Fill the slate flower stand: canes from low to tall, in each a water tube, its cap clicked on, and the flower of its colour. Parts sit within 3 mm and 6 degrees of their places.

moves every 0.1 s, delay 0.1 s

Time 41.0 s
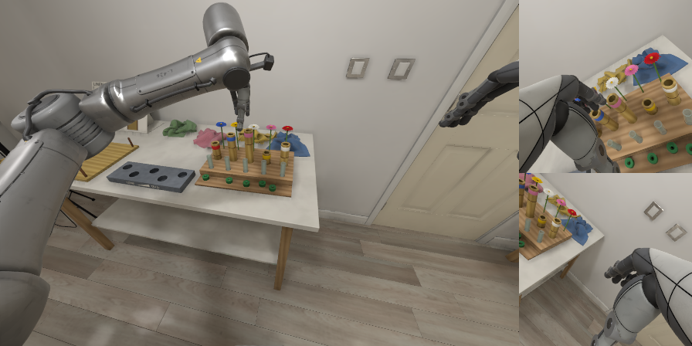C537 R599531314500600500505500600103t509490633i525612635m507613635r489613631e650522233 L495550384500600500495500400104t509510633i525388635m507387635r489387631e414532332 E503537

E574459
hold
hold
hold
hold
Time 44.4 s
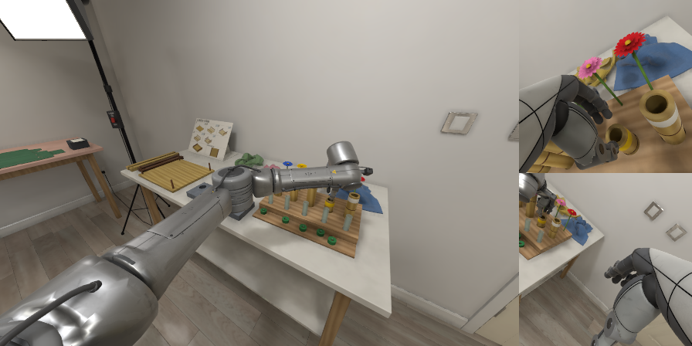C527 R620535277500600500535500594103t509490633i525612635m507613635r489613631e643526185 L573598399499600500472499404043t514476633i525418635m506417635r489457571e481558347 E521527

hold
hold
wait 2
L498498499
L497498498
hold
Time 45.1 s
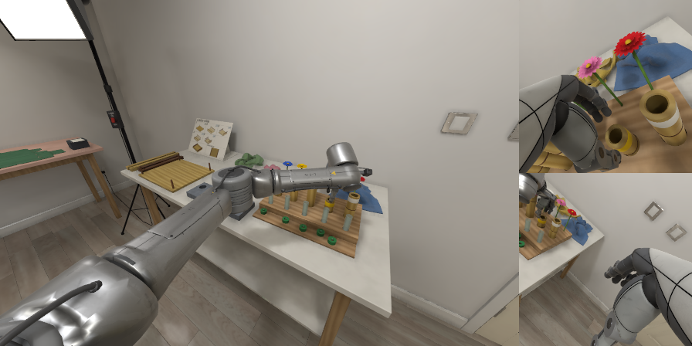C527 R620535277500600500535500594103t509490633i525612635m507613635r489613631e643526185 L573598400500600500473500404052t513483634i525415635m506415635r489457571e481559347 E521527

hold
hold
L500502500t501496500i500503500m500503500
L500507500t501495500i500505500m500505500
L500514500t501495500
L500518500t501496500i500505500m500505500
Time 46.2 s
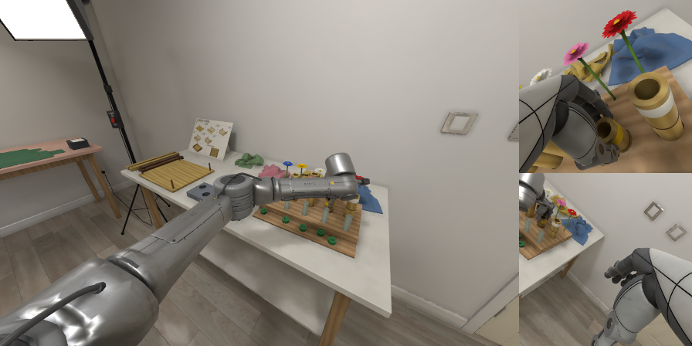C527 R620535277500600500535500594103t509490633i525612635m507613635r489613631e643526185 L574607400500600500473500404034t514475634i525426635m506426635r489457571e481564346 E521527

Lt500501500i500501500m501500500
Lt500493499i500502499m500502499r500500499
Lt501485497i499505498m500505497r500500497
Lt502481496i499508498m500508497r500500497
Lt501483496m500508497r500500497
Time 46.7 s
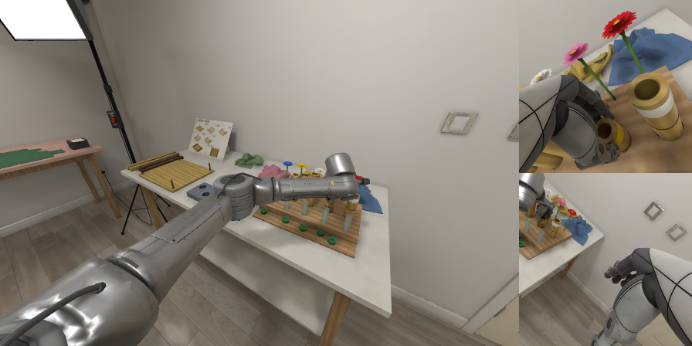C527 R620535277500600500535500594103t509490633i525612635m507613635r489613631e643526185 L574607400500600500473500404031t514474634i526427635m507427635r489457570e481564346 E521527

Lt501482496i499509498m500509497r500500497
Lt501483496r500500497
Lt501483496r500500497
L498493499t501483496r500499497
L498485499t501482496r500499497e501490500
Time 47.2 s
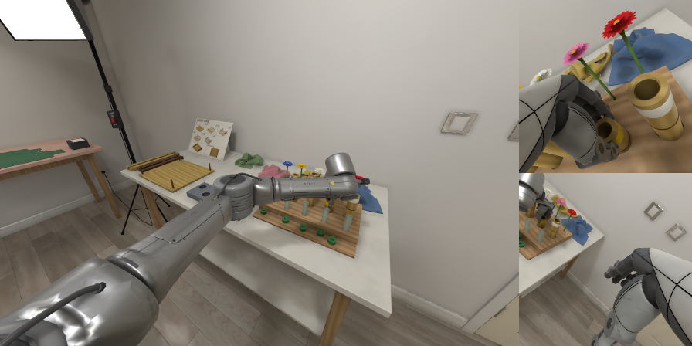C527 R620535277500600500535500594103t509490633i525612635m507613635r489613631e643526185 L574607400500600500473500404030t515474634i526428635m507427635r489456565e481563346 E521527

L498472499t501482496r500499497e503481501
L497462497t501482496
L491453493500499500500t501482496r500499498
L483450490499498500500t501482496
L472452490499498500500t501482495r500498499
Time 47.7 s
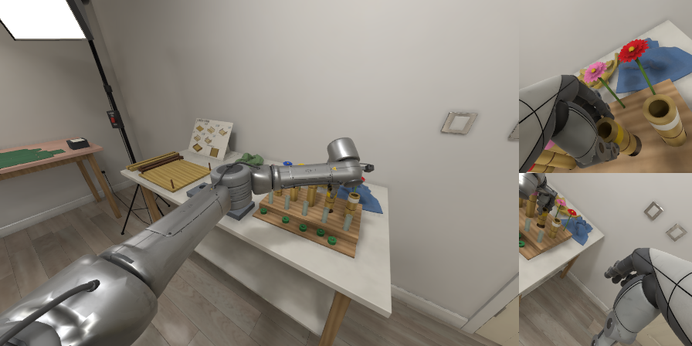C527 R620535277500600500535500594103t509490633i525612635m507613635r489613631e643526185 L573592399500600500473500404030t515473634i526428635m507427635r489455561e480555347 E521527

L464457492500498500500t502482495
L457463497500498500500t502482495e467481508
L452469500499497501500t502483495e462483506
L449474504499497501500t502483496
L447479507499497501500t502483496
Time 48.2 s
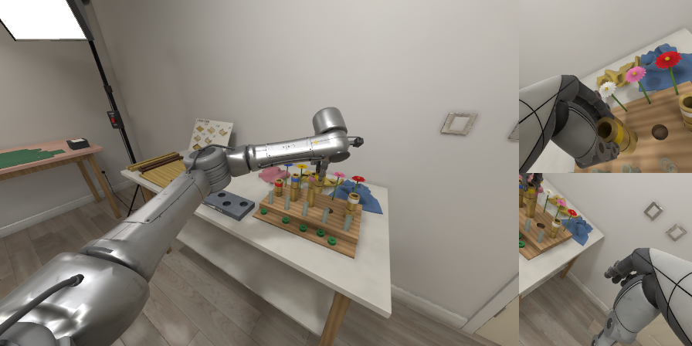C527 R620535277500600500535500594103t509490633i525612635m507613635r489613631e644526185 L555571396501600501477501403030t515473634i526428635m507427635r489453560e463545351 E521527

L446481510499497500500t502483496
L445486512499497500500t502482496
L444489515499497501500t502482496e460497499
L445491516499497501500t502482496e461496497
L446492517500497500500t502482496e461496495
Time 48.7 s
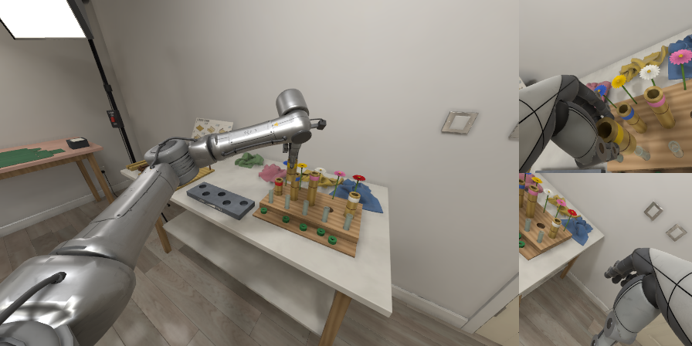C527 R620535277500600500535500594103t509490633i525612635m507613635r489613631e644526185 L528562401501600500482500402030t515473634i526428635m507427635r489453560e441542352 E521527

L446494518500497500500t502482496
L446495519500497501500t502482495
L446497519499497501500t502482495
L447498520499497500500t502482495
L448499521500497500500t502483496
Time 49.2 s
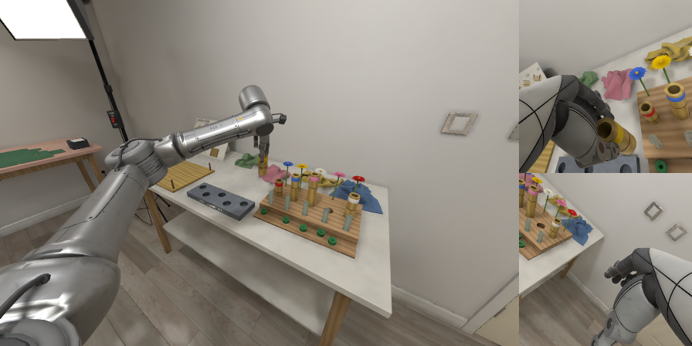C527 R620535277500600500535500594103t509490633i525612635m507613635r489613631e644526185 L500560411500600500488500401030t515473634i526428635m507427635r489453560e421542348 E521527

L448501522501497500500t502483496e473500490
L448502522501497500500t502483496e474499489
L448503523500497500500t502482496m499509498
L449504523500497500500t502482496
L450506524501497500500t502482495
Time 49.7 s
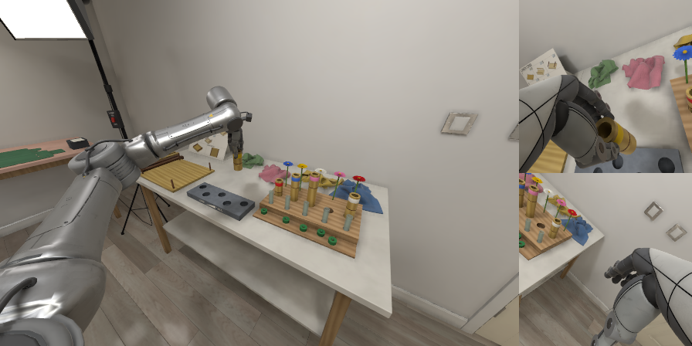C527 R621535277500600500535500594103t509490633i525612635m507613635r489613631e644526185 L473561423500600500493500400030t515473634i526428635m507427635r489453560e407542343 E521527

L450508524501497501500t502482495m500509497
L451509525500497500500t502482495i498509498
L452511525500497500500t502483496
L453514525501497500500t502483496e495504497
L455517525501497500500t502483495
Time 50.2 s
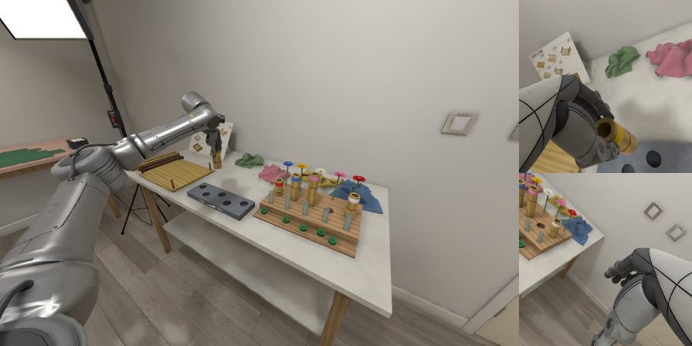C527 R621535277500600500535500594103t509490633i525612635m507613635r489613631e644526185 L448566436500600499498499400030t515473634i526427635m506427636r489453560e401544340 E521527

L457522524501497501500t502483495
L461529523501497501500t502483495
L468537520t502483496
L475544516501498500500t502483496
L485546510501498500500t502483496
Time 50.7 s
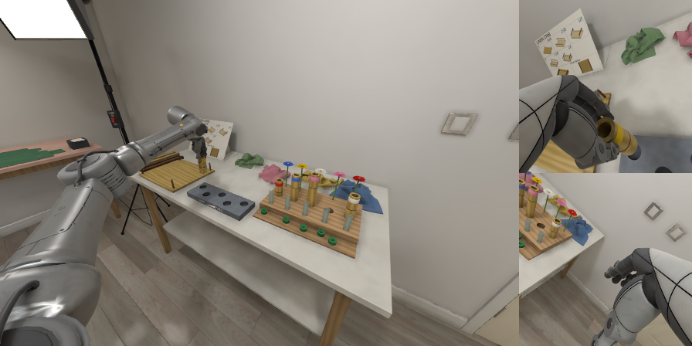C527 R621535277500600500535500594103t509490633i525612635m507613635r489613631e644526185 L426579449500600499502499400030t515473634i525427635m506427636r489453560e402549341 E521527

L493544505t502482496
L498533501t502482496
L500521499t502482496
L501510498t501483496e500503499
Lt501483495
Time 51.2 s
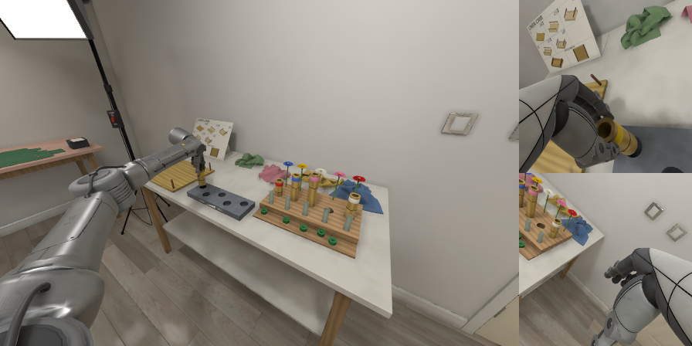C527 R621535277500600500535500594103t509490633i525612635m507613635r489613631e644526185 L422599452500600499504499400030t515473634i525427635m506427636r489453560e402558341 E521527

Lt501482495
Lt501482495
Lt501483496
Lt501483496
Lt501483496
L501498499t501483496
Lt501483496
Lt501483496
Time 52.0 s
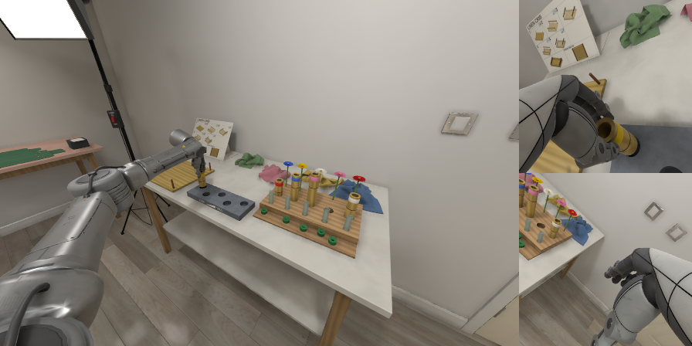C527 R621535277500600500535500594103t509490633i525612635m507613635r489613631e644526185 L422600452500600500504500400030t515473634i525427635m506427636r489453560e402558341 E521527

Lt501482496
Lt501482496
L500501498t501482495
L500505498501500501500t501483495
L500509498t501483495
L501512498t501483496
L500513498t501483496
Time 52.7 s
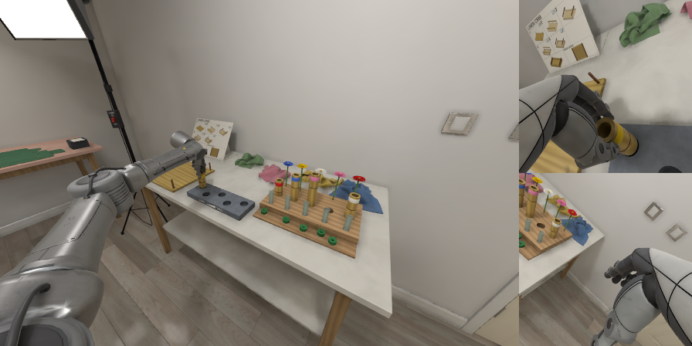C527 R621535277500600500535500594103t509490633i525612635m507613635r489613631e644526185 L422602452499600501504501400030t515473634i525427635m506427636r489453560e401559340 E521527

L500511499t501483496
L500507499t501482496
Lt501482496
Lt501483496
Lt501483495
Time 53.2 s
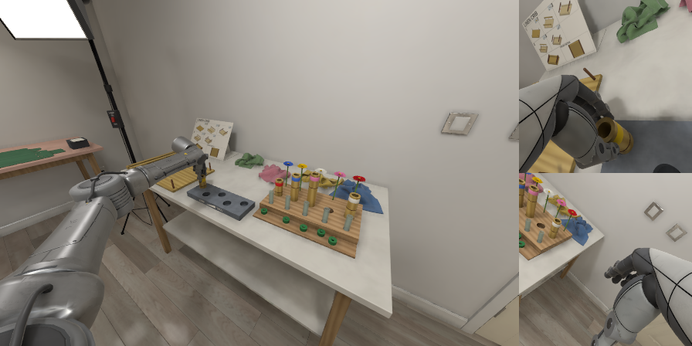C527 R621535277500600500535500594103t509490633i525612635m507613635r489613631e644526185 L423607452499600501504501400030t515473634i525427635m506427636r489453560e401561340 E521527

Lt501483495
Lt501483496
Lt500487497i499507498m500507497
Lt500496499i500502499m500502499
L500499499t500501500i500499500m500499500
hold
Li500499500m500499500
Lt500501500i500499500m500499500
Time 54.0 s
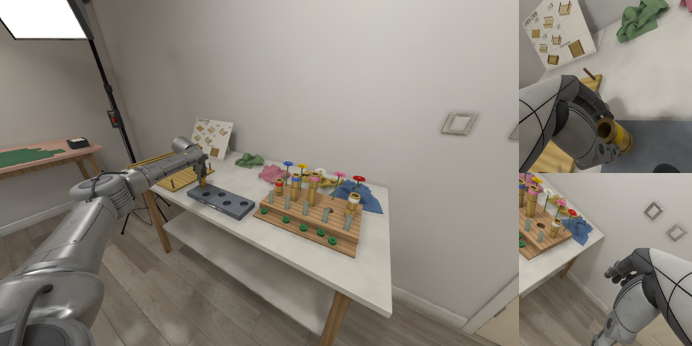C527 R621535277500600500535500594103t509490633i525612635m507613635r489613631e644526185 L423607452499600500504500400034t514475634i526426635m506426636r489453560e401561340 E521527

Lt500503500i500497500m500497500
Lt499506500i500493500m500492500r500501503
Lt499504500i500495500m500494500r500503506
Lt500501500i500497500r500503507
L499497498t500500501i500499500r500502507
L499492498t499503500i500495500m500496500
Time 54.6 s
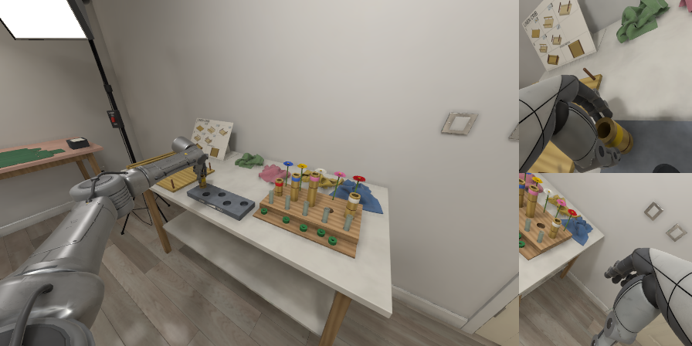C527 R621535277500600500535500594103t509490633i525612635m507613635r489613631e644526185 L423607452499600500504501400045t514480634i526420635m506419636r489456567e401561340 E521527

L500485499r500500503
L503477499
L507472498r500500501
L520473496t500501500
L533476494
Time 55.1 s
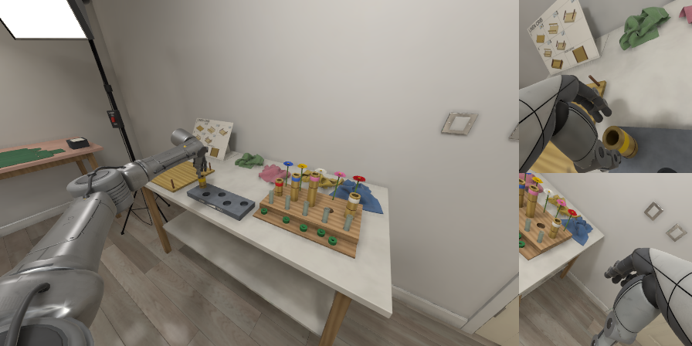C527 R621535277500600500535500594103t509490633i525612635m507613635r489613631e644526185 L426596451499600501504501400052t513483634i526415635m506415636r489457571e402557341 E521527

L545482492
L551487490500499500500e516495508
L553491488
L554493487
L554496486499499500500
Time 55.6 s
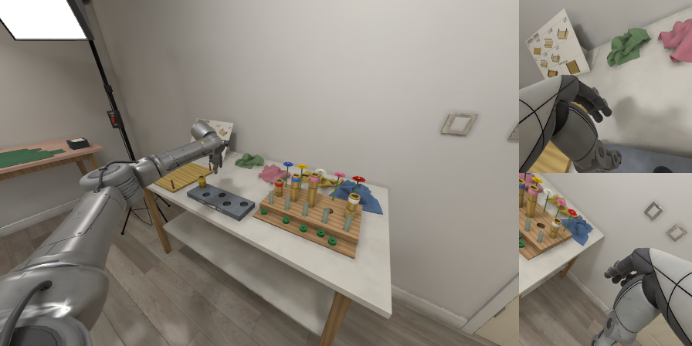C527 R621536277500600500535500594103t509490633i525612635m507613635r489613631e644527185 L449590447499600501505501400053t513483634i526415635m506415636r489457571e407555343 E521527

L553497487
L553497487
L553498486e529500510
L553499486500499499500e530500509
L553499486e532501508
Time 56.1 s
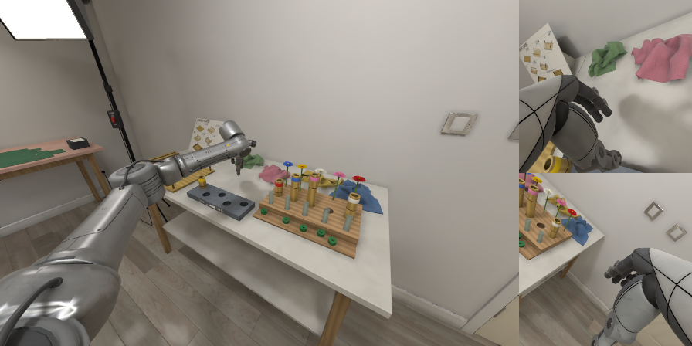C527 R620535277500600500535500594103t509490633i525612635m507613635r489613631e644526185 L480589440499600501507501400053t513484634i526415635m506415636r489457571e422556349 E521527

L553500486
L553501486
L553502486
L553502487
L550503488e542501503
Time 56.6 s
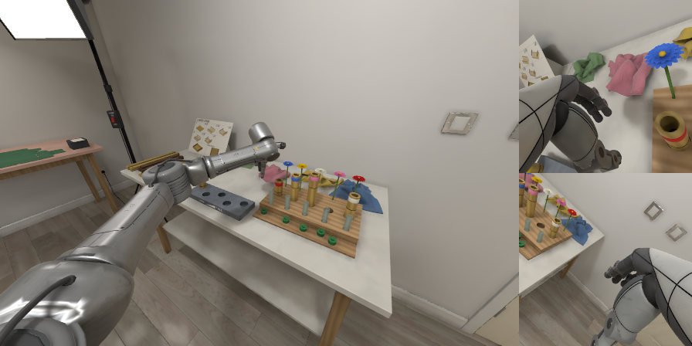C527 R620535277500600500535500594103t509490633i525612635m507613635r489613631e644526185 L505590434500600500507500400053t513484634i526415635m506415636r489457571e437557352 E521527

L543503490e537498501
L530504493
L518504496
L506504498
hold
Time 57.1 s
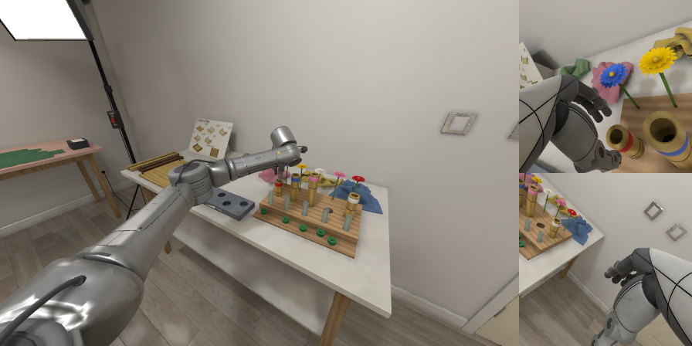C527 R620536277500600500535500594103t509490633i525612635m507613635r489613631e644526185 L523592431500600500507500400053t513484634i526415635m506415636r489457571e452558353 E521527

hold
hold
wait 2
L498500499
hold
hold
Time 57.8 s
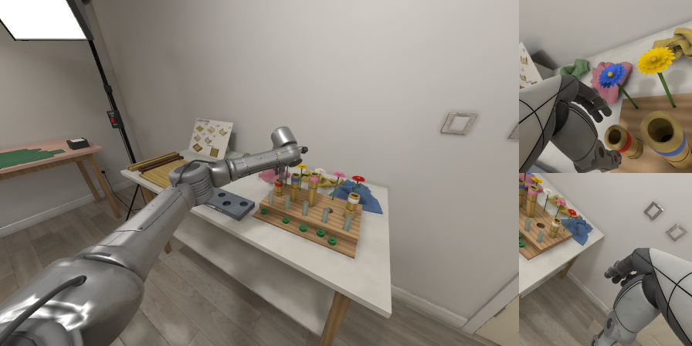C527 R620536277500600500535500594103t509490633i525612635m507613635r489613631e644526185 L523593431500600500507500400053t513484634i526415635m506415636r489457571e452558353 E521527

L498499499
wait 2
L499503499t501496500i500504500m500504500
L499507499t501495500i500505500m500506500
L499514500i500505500
L499517500t501496500i500505500m500506500
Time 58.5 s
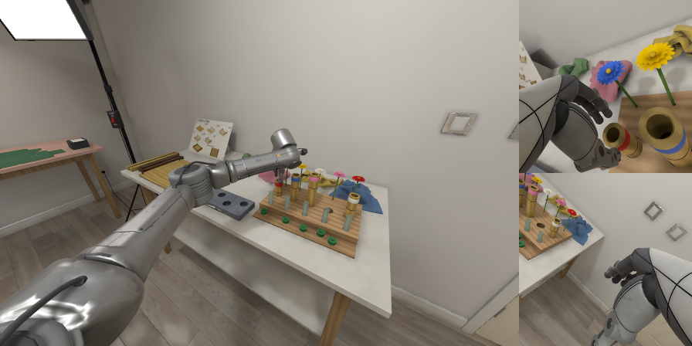C527 R620536277500600500535500594103t509490633i525612635m507613635r489613631e644526185 L523596431500600500507500400044t514479634i526419635m506420636r489457571e452560352 E521527

L499516499t501497500i500505500m500506500
L498510499t501497500i500505500m501506500
L498504499t501497500i500505500m501506500
Lt501496500i500505500m500506499
Lt500501500i500505500m500500499
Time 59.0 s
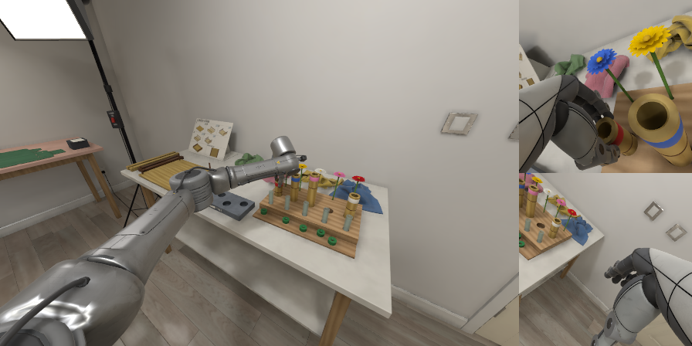C527 R620536277500600500535500594103t509490633i525612635m507613635r489613631e644526185 L523601431500600500507500400034t514476634i526426636m507427636r489457571e452563352 E521527

L499500499499500500500i500503500
Lt501492499i499503499m500505499
Lt502484497i499505498m499508498r500500497
Lt501487498i499504499m500506499
Lt501487498i499505499m500507498r500500497
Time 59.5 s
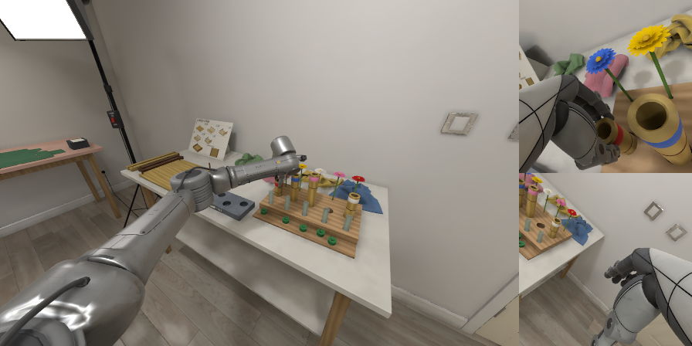C527 R620536277500600500535500594103t509490633i525612635m507613635r489613631e644526185 L523601430500600499507500400031t514476634i526428635m507428635r489457569e452563352 E521527

Lt501486497i499506498r500500497
Lt501487497r500500497
L498498500t501486497m499508497r500500497
L498492500t501486497r500499497
L499484499t501485497i499507499r500499497
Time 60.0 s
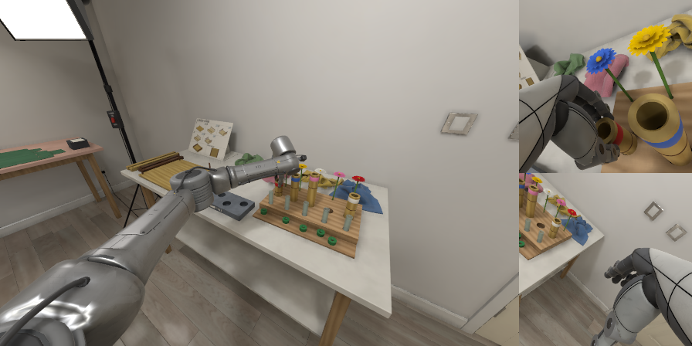C527 R620536277500600500535500594103t509490633i525612635m507613635r489613631e644526185 L522600431500600499507499400031t514475634i525428635m506428635r489456564e452562352 E521527

L499473499t501485497m500508497r500499497
L496464500t501485496r500499498
L488458504t501484497i499507498m500509497r500499498
L479458507t501484497r500499499e492476501
L466463508t501484497i499508498r500499499e482480500
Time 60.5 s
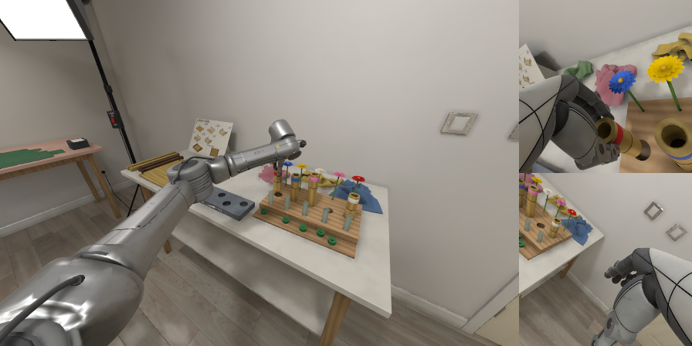C527 R620536277500600500535500594103t509490633i525612635m507613635r489613631e644526185 L520585432500600500507500400031t514475634i525428636m507428635r489455561e452556353 E521527

L455470508t501483496e472485499
L448477507t501482496e466489498
L446482505500501500500t501482496
L444488502t501482496m500510497
L444490502t501482495m500510496
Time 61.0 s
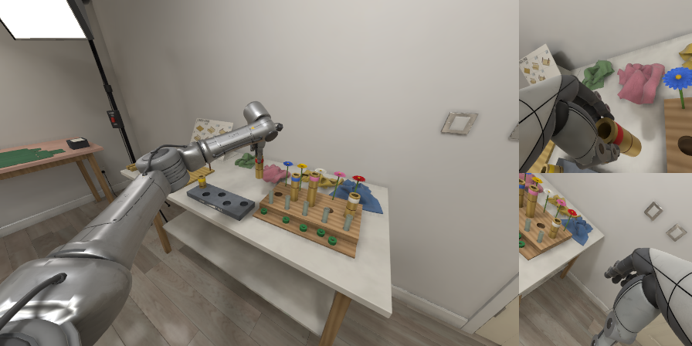C527 R620535277500600500535500594103t509490633i525612635m507613635r489613631e644526185 L496572435500600500506500400031t514475634i525428636m507428635r489454560e436547352 E521527

L443494501t500481495
L443495500t500481495
L443498498500501500500t500482495e460498487
L444500498t500482495
L444503498t500482495
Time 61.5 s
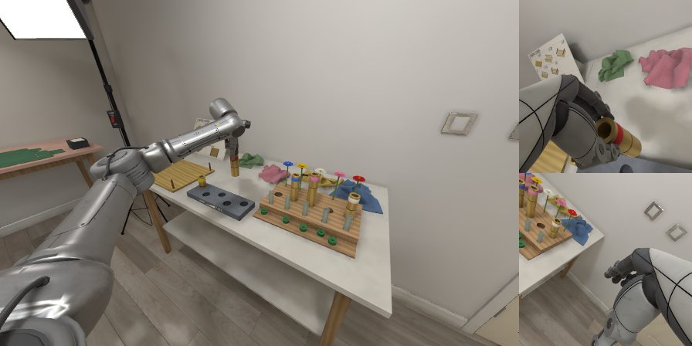C527 R620536277500600500535500594103t509490633i525612635m507613635r489613631e644527185 L467570436500600500505500400031t514475634i525428636m507428635r489454560e414548346 E521527

L444507497499500500500t500482496
L445510496t500482496
L447515496t500482496
L454521496t500481496
L464528496t500481496e479506486
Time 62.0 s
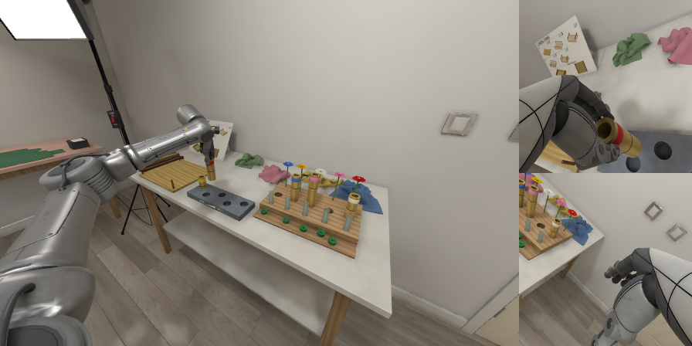C527 R621536277500600500535500594103t509490633i525612635m507613635r489613631e644527185 L439576435500600500505500400031t514475634i525429636m507428635r489454560e396549337 E521527

L479534497500501500500t500481496
L490536498t500481495
L497529499t500481495
L500519499t500481495
L501508498t500482495
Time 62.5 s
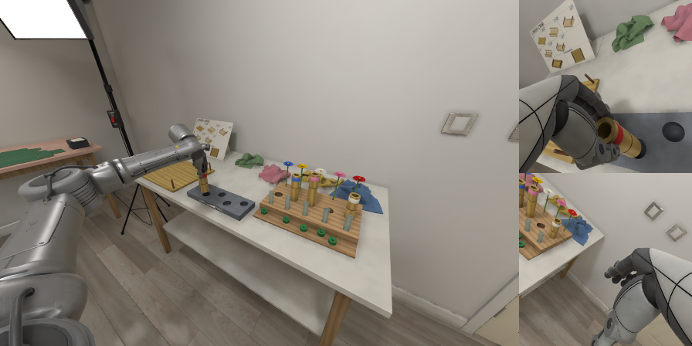C527 R621535277500600500535500594103t509490633i525612635m507613635r489613631e644526185 L431593434500600499504499400031t514475634i525428636m507428635r489454560e388554331 E521527

L500502498t500482495
Lt500482495
Lt500482496
Lt500482496
Lt500482496
L501498499t500482496
L502498499t500482496
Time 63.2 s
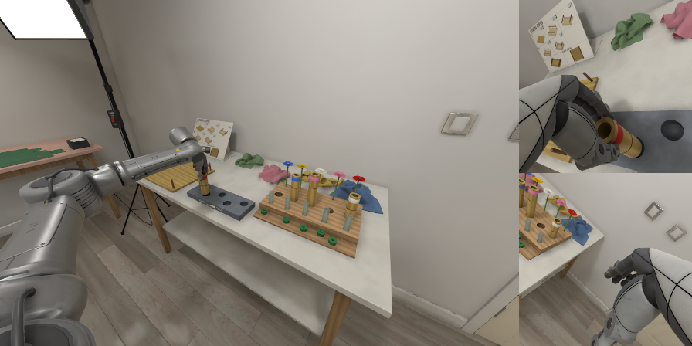C527 R621535277500600500535500594103t509490633i525612635m507613635r489613631e644526185 L432594434500600499504499400031t514475634i525429636m507428635r489454560e388555332 E521527

Lt499482496
Lt499482496
Lt499482496
Lt499482496m499510496
L499501499t499482496
L499505500t499482496
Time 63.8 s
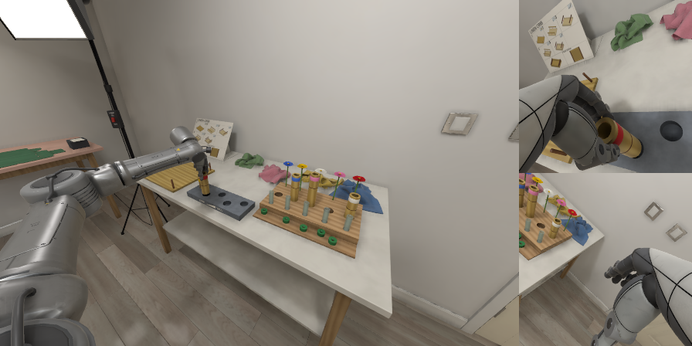C527 R621535277500600500535500594103t509490633i525612635m507613635r489613631e644526185 L432594434500600500504500400031t514475634i525429636m507429635r489454560e388555332 E521527

L500510501t499481496
L500513500t499481496
L500513499t499482496
L499512499t499482495
L499507499500500499500t499482495
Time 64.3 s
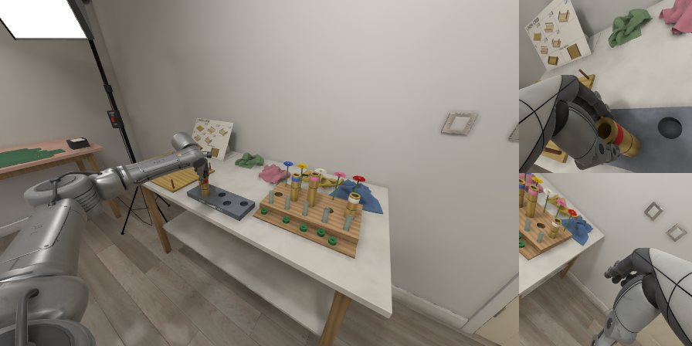C527 R621535277500600500535500594103t509490633i525612635m507613635r489613631e644526185 L432599434500600499504499400031t514475634i525429636m506429635r489454560e388557332 E521527

L500503499t499482495
L500499499500500500500t499482496
Lt499482496
L499499499t499482496
Lt499482496
Lt498482496
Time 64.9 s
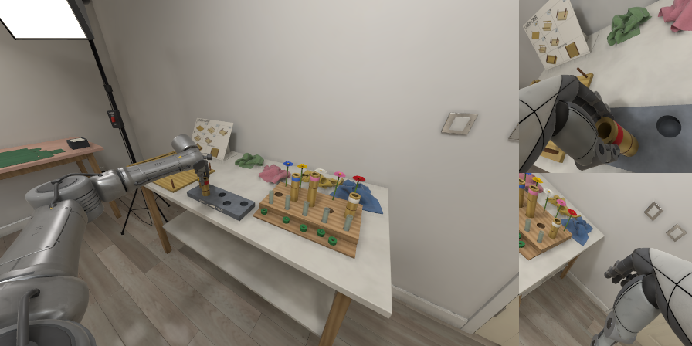C527 R621535277500600500535500594103t509490633i525612635m507613635r489613631e644526185 L432601434500600499504499400031t514475634i525429636m506429635r489454560e388558332 E521527

L499499499t498482496
Lt498482496
Lt498482496
Lt498482496
Lt498482496
Lt498486497i500506498m500508497
Lt499495499i500502499m500503499
L499498499t500501500i500499500m500499500
hold
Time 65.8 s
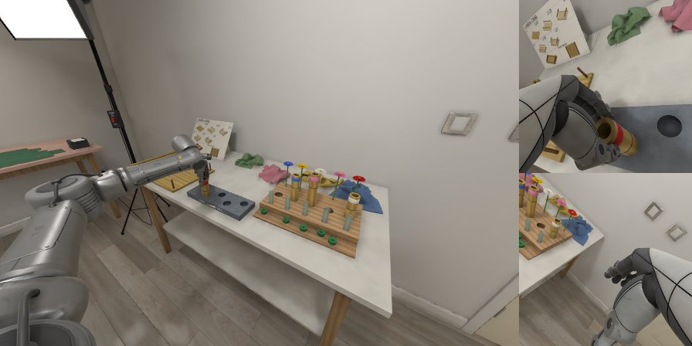C527 R621535277500600500535500594103t509490633i525612635m507613635r489613631e644526185 L432601434500600499504499400032t514476634i526428635m507428635r489454560e388558332 E521527

Li500499500m500499500
Lt500501500i500499500m500499500
Lt500503500i500497500m500497500
Lt499505500i500493500m500493500r500501503
Lt499503500i500493500r500502506
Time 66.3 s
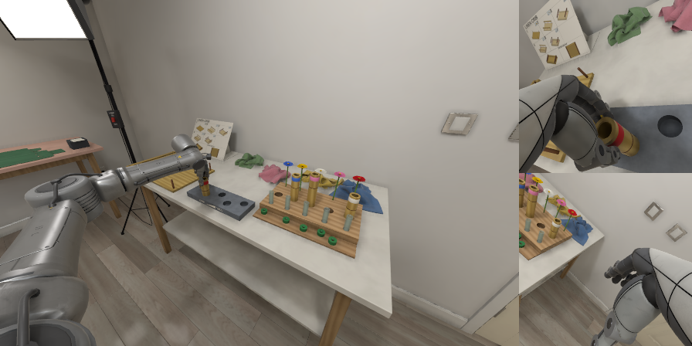C527 R621535277500600500535500594103t509490633i525612635m507613635r489613631e644526185 L431601434500600499504499400040t514480634i526424636m507423635r489454561e388558332 E521527

Lt500501500r500503507
L501499499t500498500r500501506
Lr500500505
hold
Lr500500502
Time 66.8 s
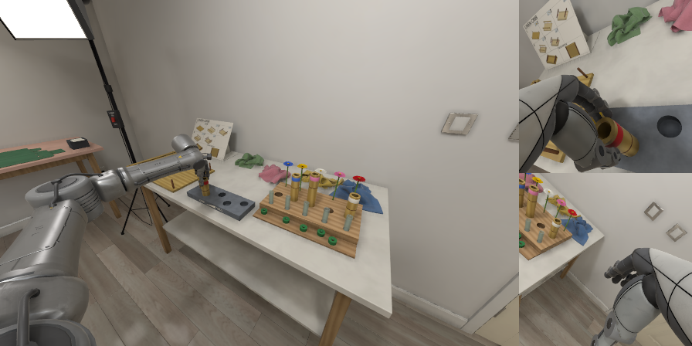C527 R621535277500600500535500594103t509490633i525612635m507613635r489613631e644526185 L432601434500600499504499400045t514480634i526419636m507419635r489456570e388558332 E521527

hold
L499495498t499503500i500497500m500496500
L499489498t499504500i500496500m500495500
L501482498
L504475498
L512473493
